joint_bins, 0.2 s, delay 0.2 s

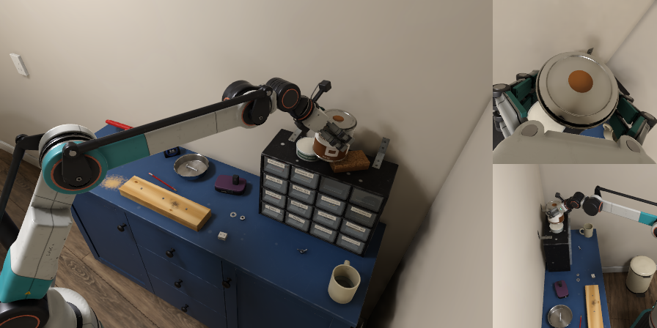R joints -14 34 89 -10 41 -165, 923 198 404, 76 8 -65, 7 -100 -3, 120. Torso joints 14. Camera 449 -493 974, 21 72 -66, 96 -28 0

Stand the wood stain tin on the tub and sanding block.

127 114 127 127 128 130 255 128
